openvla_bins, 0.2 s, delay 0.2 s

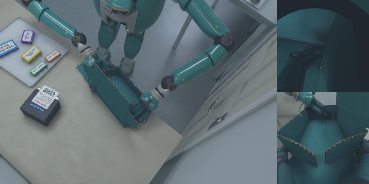R -154 -55 1212, 55 83 10, -73 54 -42, 126, tips 0 -87 137, 12 84 140, -12 83 141. L -31 120 1144, -72 67 19, 67 74 -9, 10, tips 0 20 147, 12 -7 142, -12 -6 145. Base. Camera 1963, 17 -42 -89

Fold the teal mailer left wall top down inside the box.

128 128 128 128 128 128 255 128 129 129 128 128 128 128 128 128 128 128 128 128 128 128 0 128 128 128 128 128 128 128 128 128 128 128 128
